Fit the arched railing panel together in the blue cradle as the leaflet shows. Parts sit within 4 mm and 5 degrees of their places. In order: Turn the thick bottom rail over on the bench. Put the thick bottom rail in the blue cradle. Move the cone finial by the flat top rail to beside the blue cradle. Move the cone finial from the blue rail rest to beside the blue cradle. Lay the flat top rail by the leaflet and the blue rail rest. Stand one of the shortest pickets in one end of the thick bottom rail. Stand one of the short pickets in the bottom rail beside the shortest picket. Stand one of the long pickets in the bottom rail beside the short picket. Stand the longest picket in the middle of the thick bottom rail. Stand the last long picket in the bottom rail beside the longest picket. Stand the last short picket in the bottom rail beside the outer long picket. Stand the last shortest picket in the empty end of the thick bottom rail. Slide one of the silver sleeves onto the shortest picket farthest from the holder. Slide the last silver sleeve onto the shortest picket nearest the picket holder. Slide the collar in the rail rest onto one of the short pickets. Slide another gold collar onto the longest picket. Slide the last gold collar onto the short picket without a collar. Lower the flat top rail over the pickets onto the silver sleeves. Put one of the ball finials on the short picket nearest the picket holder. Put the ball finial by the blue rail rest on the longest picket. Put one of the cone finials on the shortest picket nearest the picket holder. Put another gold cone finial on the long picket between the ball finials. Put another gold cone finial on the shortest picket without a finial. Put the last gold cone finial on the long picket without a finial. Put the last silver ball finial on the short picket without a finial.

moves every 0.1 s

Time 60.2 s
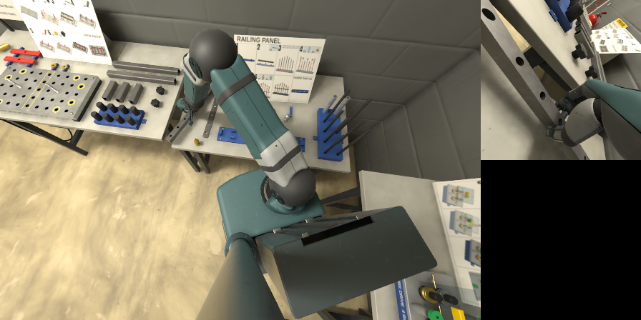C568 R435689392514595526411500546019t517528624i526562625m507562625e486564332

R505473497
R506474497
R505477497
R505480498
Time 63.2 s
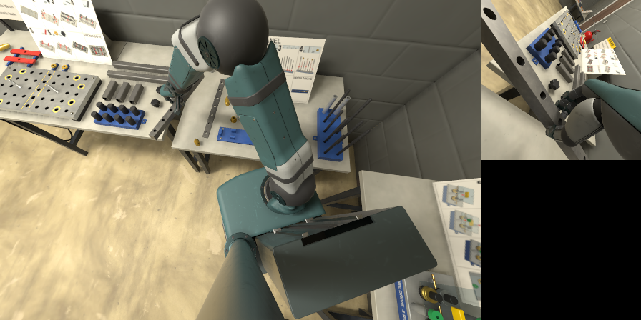C568 R431654379512596527408500539019t517528624i526562625m507562625e497541313

R494472487500497500500
R493471487500497500500
R494471487500497500500
R494471487
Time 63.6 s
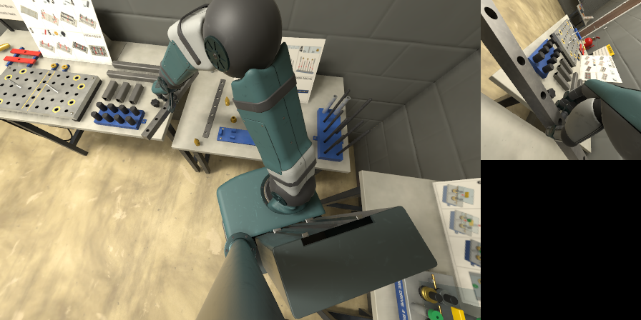C568 R428645374511595528407500536019t517528624i526562625m507562625e501537308

R494471487500498500500
R494471488500497500500
R494471488500497500500
R494471487500497500500
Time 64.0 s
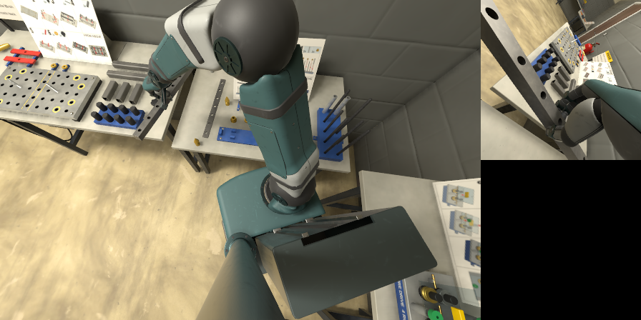C568 R426637370510595528405500533019t517528624i526562625m507562625e504534303

R494471487
R494471487500497500500
R494471487500497500500
R494471488500497500500
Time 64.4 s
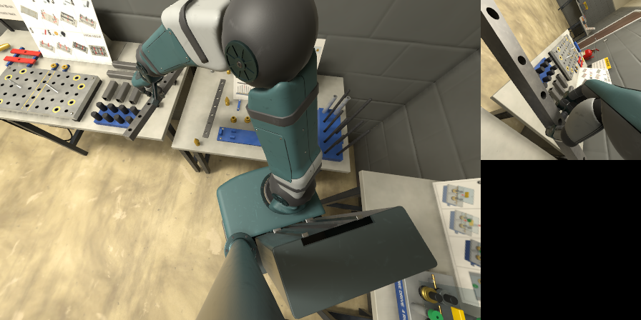C568 R423626365509595529404500528019t517528624i526562625m507562625e507531298

R494472488500498500500
R495475489500498500500
R496478491500498500500
R498483493
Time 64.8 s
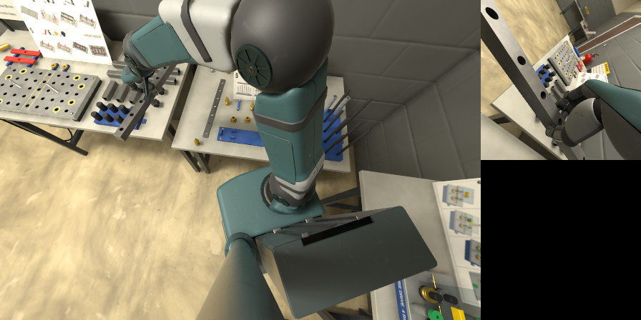C568 R420619361508595529403500525019t517528624i526562625m507562625e510530295

R499486495500499500500
hold
hold
hold
R501494499
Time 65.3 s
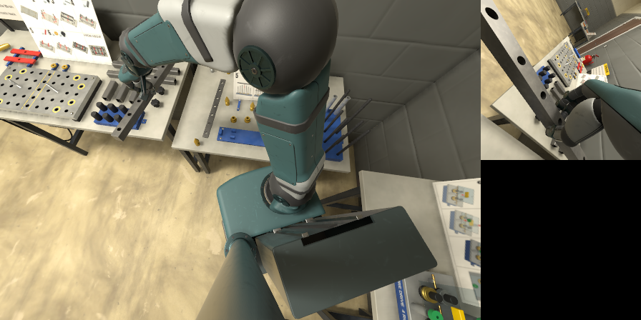C568 R420617361508595529403500525019t517528624i526562625m507562625e510530294

hold
B500500497
B500500491
R501494499 B500500482
B500500475
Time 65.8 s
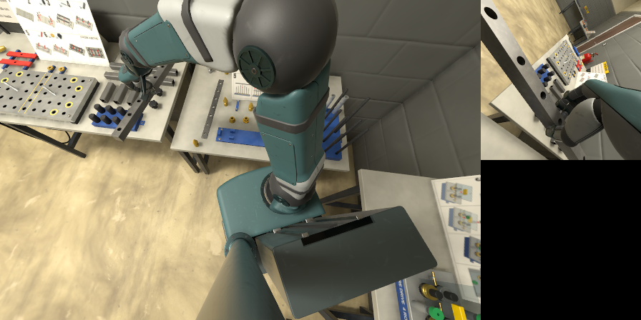C568 R420617361508595529403500525019t517528624i526562625m507562625e510530294

R502494500 B500500468
B500500462
B500500455
R502494500 B500500449
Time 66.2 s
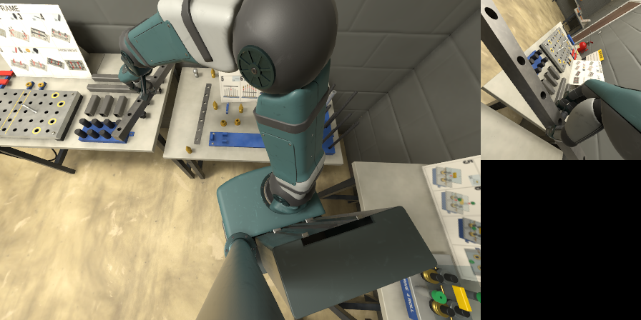C568 R420617361508595529403500525019t517528624i526562625m507562625e510530294

B500500443
B500500437
B500500432
B500500428
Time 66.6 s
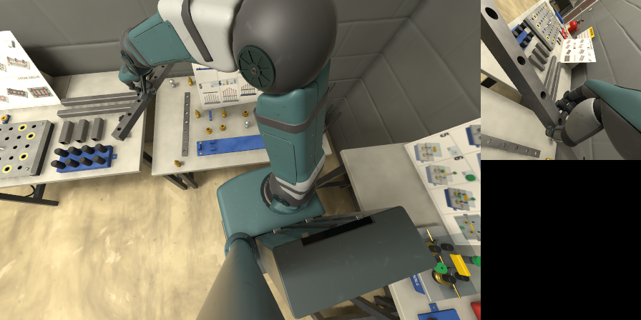C568 R420617361508595529403500525019t517528624i526562625m507562625e510530294

B500500424
R502494500 B500500420
B500500417
B500500414
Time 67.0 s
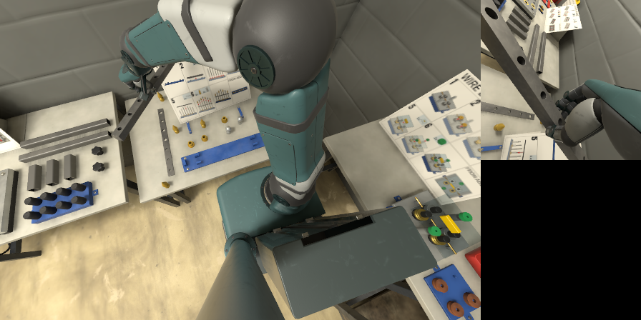C568 R420617361508595529403500525019t517528624i526562625m507562625e511530295

B500500412
B500500411
B500500410
B500500410
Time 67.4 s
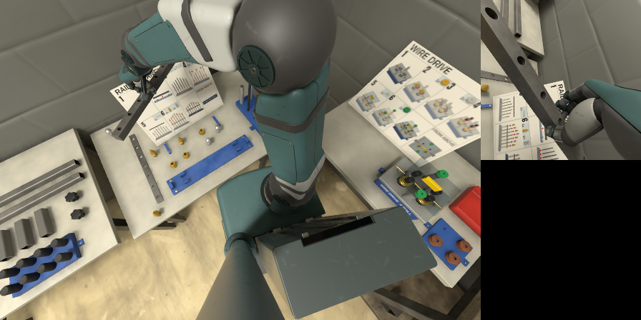C568 R420617361508595529403500525019t517528624i526562625m507562625e510530294

B500500410
B500500411
B500500412
B500500415
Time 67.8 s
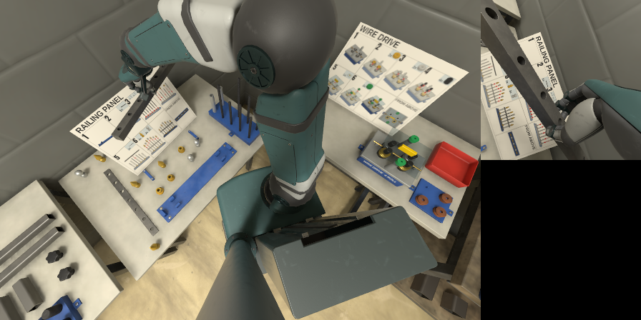C568 R420617361508595529403500525019t517528624i526562625m507562625e511530295

B500500417
B500500421
B500500425
B500500430
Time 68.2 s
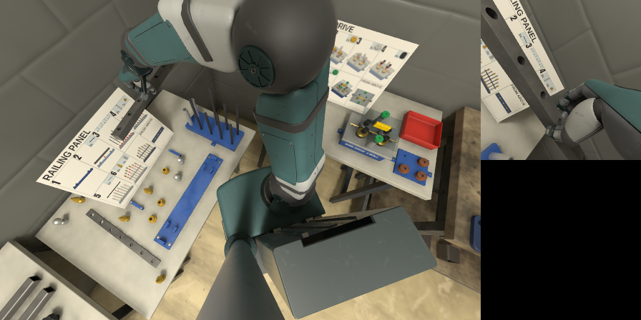C568 R420617361508595529403500525019t517528624i526562625m507562625e510530294

B500500434
B500500440
B500500445
R501494498 B500500452
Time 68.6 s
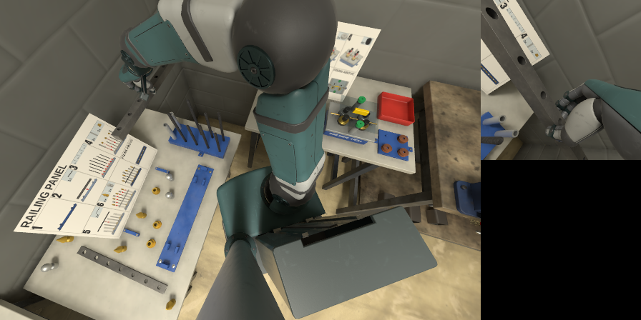C568 R420617361508595529403500525019t517528624i526562625m507562625e511530295

B500500457
B500500464
B500500471
B500500479
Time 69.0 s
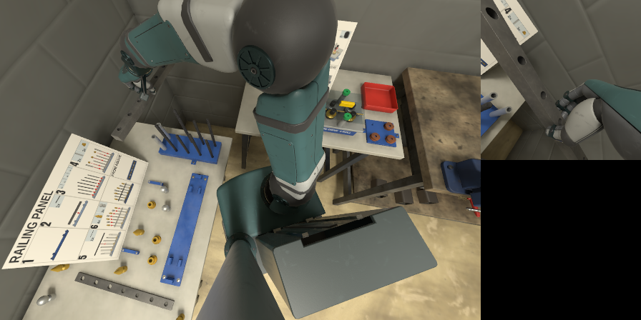C568 R420617361508595529403500525019t517528624i526562625m507562625e510530294

R501493498 B500500486
B500500493
B497500498
B490500500
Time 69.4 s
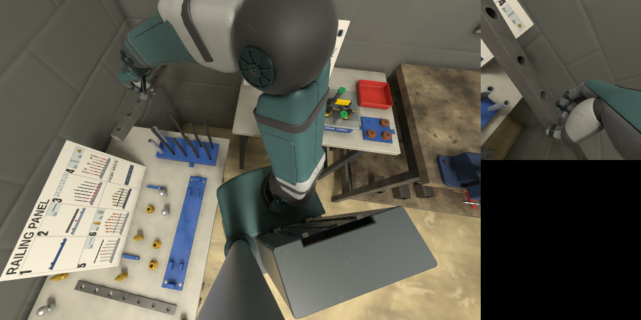C568 R420617360508595529403500525019t517528624i526562625m507562625e510530294

R501494498 B480500500
B470500500
B461500500
B453500500
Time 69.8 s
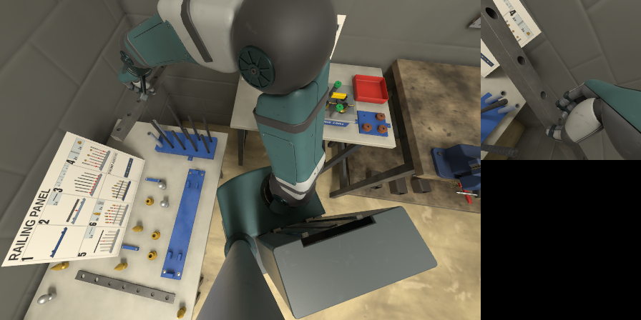C568 R420617360508596529403500525019t517528624i526562625m507562625e510530294

B446500500
B440500500
B435500500
B430500500
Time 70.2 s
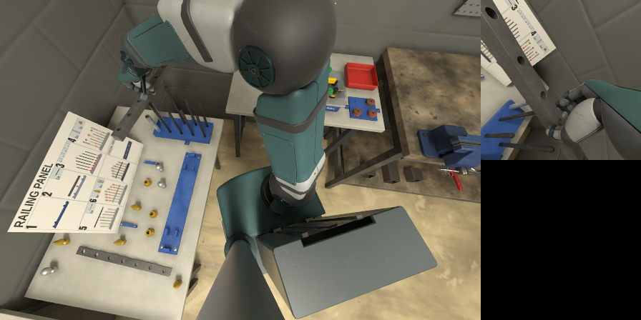C568 R420617360508595529403500525019t517528624i526562625m507562625e510530294

B427500500
B426500500
B426500500
B427500500
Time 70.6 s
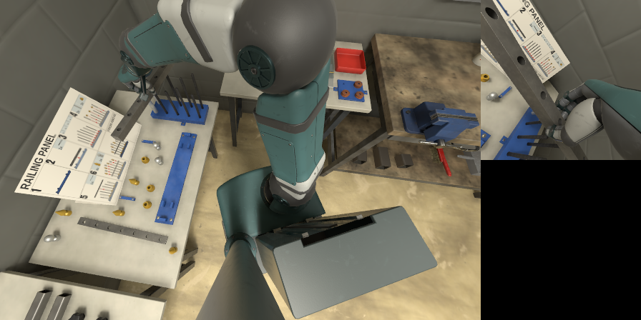C568 R420617361508595529403500525019t517528624i526562625m507562625e510530294

B430500500
B435500499
B440500499
B446500500
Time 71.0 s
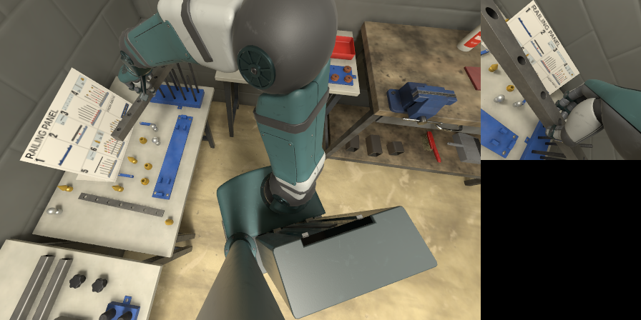C568 R420617361508595529403500525019t517528624i526562625m507562625e510530295

B453500500
B462500500
B471500500
B481500500
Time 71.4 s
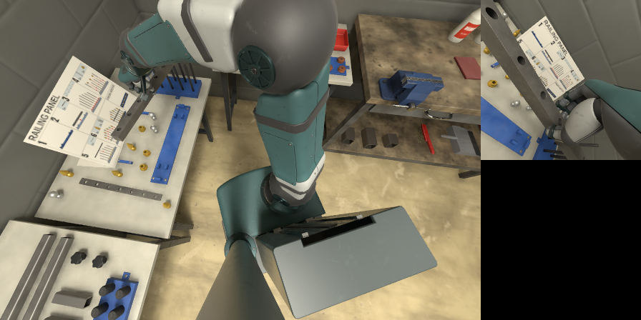C568 R420617361508595529403500525019t517528624i526562625m507562625e510530294

B490500500
hold
hold
hold
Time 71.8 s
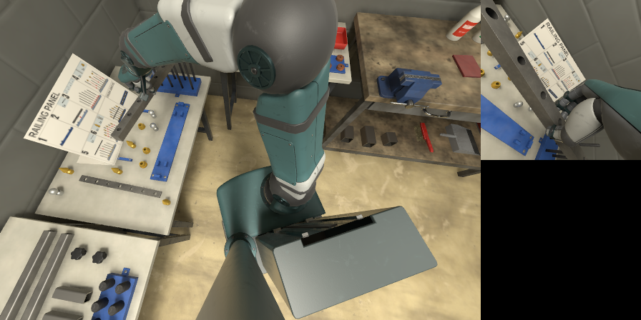C568 R420617361508595529403500525019t517528624i526562625m507562625e510530294

hold
R501497498
R500502498
R499508498
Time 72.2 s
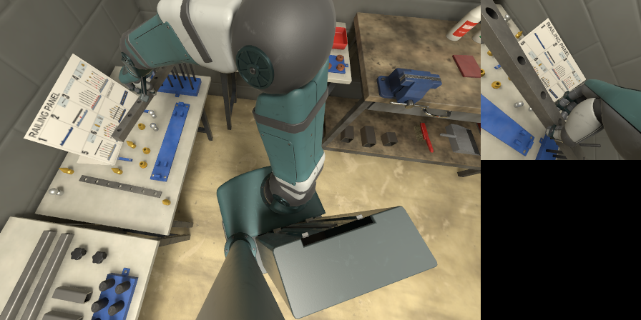C568 R420619360508596529403500525019t517528624i526562625m507562625e510530295

R498512498501499500500
R498517498
R498520498501499500500
R497523497501499500500
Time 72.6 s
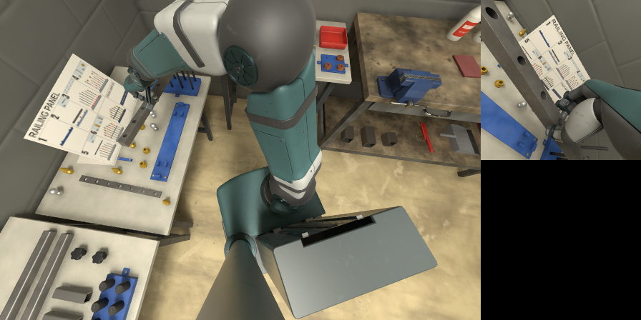C568 R418628360507595529403500523019t517528624i526562625m507562625e506532297

R497525497501498500500
R497526497501498500500
R497525498501498501500
R496524498502498501500
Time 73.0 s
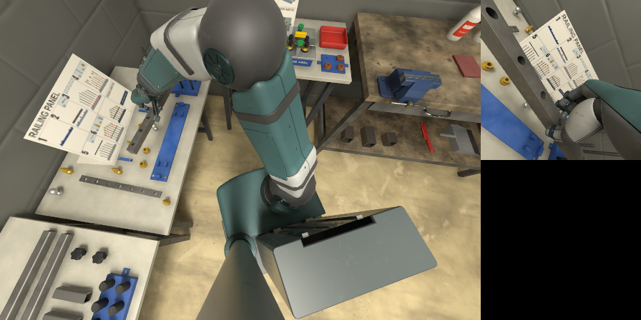C568 R417640360506595531402500521019t517528624i526562625m507562625e500535301

R497525497
R497525497502498500500
R497525497502498501500
R497524497502498501500
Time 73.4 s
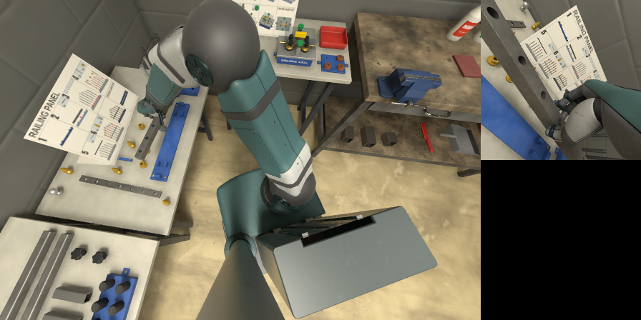C568 R415653359505594533402498518019t517528624i526562625m507562625e493540305

R497525497502498500500
R497525497502498500500
R496525498
R496525498501499501500
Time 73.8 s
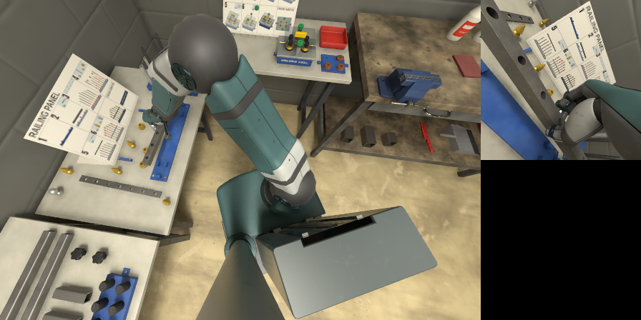C568 R413666359503594535401498516019t517528624i526562625m507562625e486546309

R496524498501499500500
R497523497501498500500
R497522497
R498519497
